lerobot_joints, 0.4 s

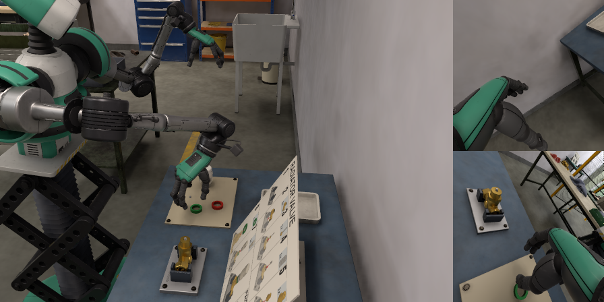R joints 100 19 -114 73 -73 107 9, 473 -151 84, 0 0 -100, -75 -66 0, 48, tips 15 15 124, 24 78 126, 7 79 125, -10 40 66, -22 39 60. L joints 31 47 25 118 54 -115 5, 420 424 299, 0 0 -100, -100 0 0, 96, tips 15 12 123, 21 -106 124, 4 -106 125, -13 -107 122, -28 -104 102. Torso joints 273. Base. Camera 666 -1027 726, -10 87 -48, 99 11 0
{"right_j1.pos": 100.0, "right_j2.pos": 19.2, "right_j3.pos": -113.9, "right_j4.pos": 72.5, "right_j5.pos": -72.8, "right_j6.pos": 107.0, "right_j7.pos": 9.2, "right_grip.pos": 50, "right_thumb_x.pos": 14.8, "right_thumb_y.pos": 15.1, "right_thumb_z.pos": 124.1, "right_index_x.pos": 23.6, "right_index_y.pos": 77.7, "right_index_z.pos": 125.7, "right_middle_x.pos": 6.7, "right_middle_y.pos": 78.8, "right_middle_z.pos": 125.5, "right_ring_x.pos": -9.9, "right_ring_y.pos": 39.7, "right_ring_z.pos": 65.8, "right_little_x.pos": -21.5, "right_little_y.pos": 39.3, "right_little_z.pos": 59.6, "left_j1.pos": 31.2, "left_j2.pos": 46.7, "left_j3.pos": 24.8, "left_j4.pos": 117.6, "left_j5.pos": 53.5, "left_j6.pos": -114.9, "left_j7.pos": 5.2, "left_grip.pos": 100, "left_thumb_x.pos": 15.1, "left_thumb_y.pos": 12.0, "left_thumb_z.pos": 123.1, "left_index_x.pos": 21.1, "left_index_y.pos": -105.6, "left_index_z.pos": 124.2, "left_middle_x.pos": 4.0, "left_middle_y.pos": -106.2, "left_middle_z.pos": 125.3, "left_ring_x.pos": -12.6, "left_ring_y.pos": -106.9, "left_ring_z.pos": 121.5, "left_little_x.pos": -28.1, "left_little_y.pos": -104.4, "left_little_z.pos": 102.2, "t1.pos": 273.5, "forward.pos": 0.0, "left.pos": 0.0, "turn_left.pos": 0.0}

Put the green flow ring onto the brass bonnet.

{"right_j1.pos": 101.1, "right_j2.pos": 13.8, "right_j3.pos": -116.6, "right_j4.pos": 81.4, "right_j5.pos": -86.3, "right_j6.pos": 102.8, "right_j7.pos": -9.6, "right_grip.pos": 51, "right_thumb_x.pos": 14.9, "right_thumb_y.pos": 15.0, "right_thumb_z.pos": 124.0, "right_index_x.pos": 23.6, "right_index_y.pos": 77.9, "right_index_z.pos": 125.7, "right_middle_x.pos": 6.7, "right_middle_y.pos": 78.9, "right_middle_z.pos": 125.4, "right_ring_x.pos": -9.9, "right_ring_y.pos": 40.0, "right_ring_z.pos": 65.4, "right_little_x.pos": -21.4, "right_little_y.pos": 39.5, "right_little_z.pos": 59.7, "left_j1.pos": 31.2, "left_j2.pos": 46.7, "left_j3.pos": 24.9, "left_j4.pos": 117.7, "left_j5.pos": 53.5, "left_j6.pos": -114.9, "left_j7.pos": 5.2, "left_grip.pos": 100, "left_thumb_x.pos": 15.1, "left_thumb_y.pos": 12.0, "left_thumb_z.pos": 123.1, "left_index_x.pos": 21.1, "left_index_y.pos": -105.6, "left_index_z.pos": 124.2, "left_middle_x.pos": 4.0, "left_middle_y.pos": -106.2, "left_middle_z.pos": 125.3, "left_ring_x.pos": -12.6, "left_ring_y.pos": -106.9, "left_ring_z.pos": 121.5, "left_little_x.pos": -28.1, "left_little_y.pos": -104.4, "left_little_z.pos": 102.2, "t1.pos": 273.3, "forward.pos": -0.2, "left.pos": -0.3, "turn_left.pos": 0.0}
